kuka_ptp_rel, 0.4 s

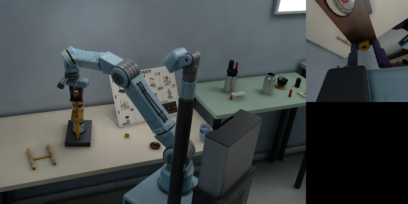R joints -16 37 -15 65 -19 94 35, 650 86 294, 0 0 -100, -87 -49 0, 34. Torso joints 417. Base. Camera -627 1089 1159, 54 -69 -49, -76 -64 6

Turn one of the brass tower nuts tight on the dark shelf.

PTP_REL {A1 5.17, A2 -1.92, A3 11.36, A4 2.67, A5 -5.99, A6 -1.70, A7 -42.35}
